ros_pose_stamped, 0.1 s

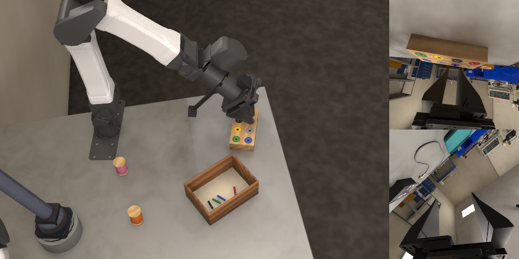R 270 -328 127, 95 27 -14, -18 87 46, 75. L 432 301 41, 71 -12 -70, 17 99 0, 22. Camera 417 -472 1009, -10 60 -79, 100 5 -8
right_pose: {position: {x: 0.2697, y: -0.3275, z: 0.1270}, orientation: {x: 0.079, y: 0.752, z: 0.245, w: 0.607}}
right_gripper: {position: 0.0750}
left_pose: {position: {x: 0.4318, y: 0.3010, z: 0.0414}, orientation: {x: 0.080, y: 0.918, z: -0.032, w: 0.387}}
left_gripper: {position: 0.0216}

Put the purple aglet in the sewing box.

right_pose: {position: {x: 0.2698, y: -0.3274, z: 0.1271}, orientation: {x: 0.079, y: 0.752, z: 0.245, w: 0.607}}
left_pose: {position: {x: 0.4318, y: 0.3010, z: 0.0415}, orientation: {x: 0.080, y: 0.918, z: -0.032, w: 0.387}}
left_gripper: {position: 0.0085}
